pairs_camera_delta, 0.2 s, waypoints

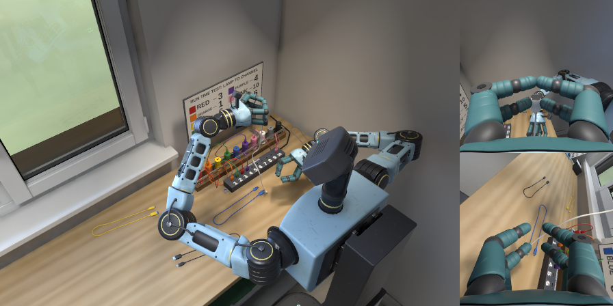R 204 92 1521, -72 69 10, -69 -71 -15, 16, tips 19 -15 130, 19 17 130, -19 16 129, -19 -16 130. L 121 -158 1233, 87 -35 34, 49 60 -63, 0, tips 19 6 108, 19 -7 108, -19 -14 109, -19 13 109. Base. Camera 1294, -2 -71 -70

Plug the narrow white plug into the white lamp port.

R: position x=+3 y=+26 z=+16 rotation rx=-18.3 ry=+28.2 rz=-0.4 grip=+5 thumb thumb_x=+0 thumb_y=-4 thumb_z=+1 index index_x=+0 index_y=+2 index_z=+1 middle middle_x=+0 middle_y=+3 middle_z=+1 ring ring_x=+0 ring_y=-2 ring_z=+1 | L: position x=-4 y=+2 z=-26 rotation rx=-0.1 ry=-0.6 rz=+0.0 thumb thumb_x=+0 thumb_y=-1 thumb_z=+0 index index_x=+0 index_y=+1 index_z=-1 middle middle_x=+0 middle_y=+2 middle_z=-1 ring ring_x=+0 ring_y=-2 ring_z=-1 | base forward=+0 left=+0 turn_left=+0.0
